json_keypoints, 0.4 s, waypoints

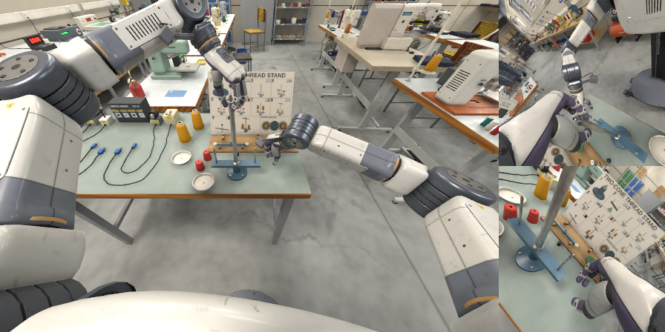R 586 -8 101, 0 0 -100, 90 43 0, 28, tips 15 25 124, 24 69 126, 6 68 125, -10 40 66, -21 39 60. L 578 137 313, 1 1 -100, 30 95 1, 16, tips 17 -31 123, 25 -61 126, 6 -62 125, -10 -43 56, -22 -42 51. Camera 128 13 557, 66 10 -74, 15 -99 0
{"right": {"points": [586.1, -7.4, 221.1, 564.6, -18.1, 101.1, 608.0, 2.7, 101.2], "thumb": [14.9, 25.3, 124.5], "index": [23.8, 68.7, 125.6], "middle": [6.2, 68.1, 125.1], "ring": [-9.7, 39.9, 65.6], "little": [-21.5, 39.0, 59.6]}, "left": {"points": [577.4, 135.7, 433.0, 583.7, 154.1, 313.2, 572.8, 120.0, 312.8], "thumb": [16.6, -30.5, 123.0], "index": [24.5, -60.8, 125.6], "middle": [5.9, -61.9, 125.4], "ring": [-10.1, -42.6, 56.0], "little": [-21.9, -41.9, 51.2]}}

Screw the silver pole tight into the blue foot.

{"right": {"points": [585.9, -7.9, 221.5, 564.7, -18.5, 101.4, 607.9, 2.2, 101.5], "thumb": [14.7, 25.1, 124.4], "index": [23.8, 68.6, 125.6], "middle": [6.2, 68.4, 125.1], "ring": [-9.7, 40.4, 65.4], "little": [-21.3, 39.0, 58.9]}, "left": {"points": [577.4, 136.1, 433.2, 568.9, 150.8, 313.3, 586.8, 122.5, 313.2], "thumb": [16.6, -32.0, 123.0], "index": [24.1, -59.7, 125.3], "middle": [5.9, -62.1, 125.4], "ring": [-10.6, -42.1, 56.5], "little": [-21.5, -41.9, 51.2]}}
